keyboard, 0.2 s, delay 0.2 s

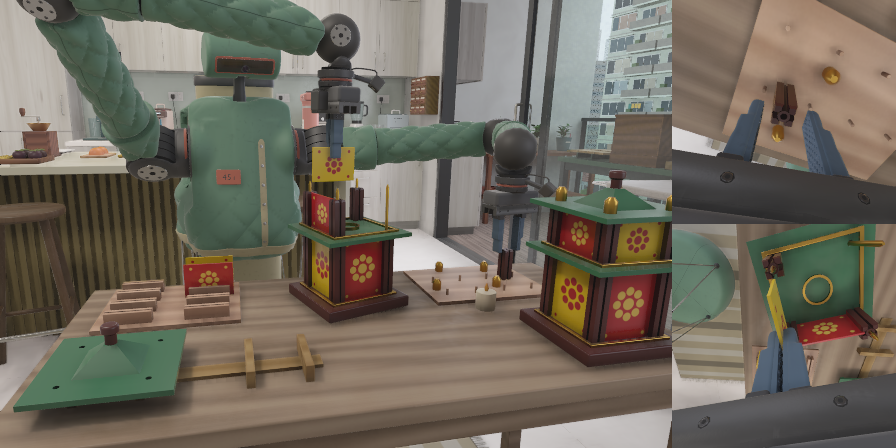R -4 67 940, -2 100 -1, 50 0 -87, 2. L 373 271 1004, 0 100 0, -93 0 -37, 38. Camera 1115, 0 22 98, 100 -1 0

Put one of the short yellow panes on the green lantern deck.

R> d1 f5 w1 x2 L> a1 f4
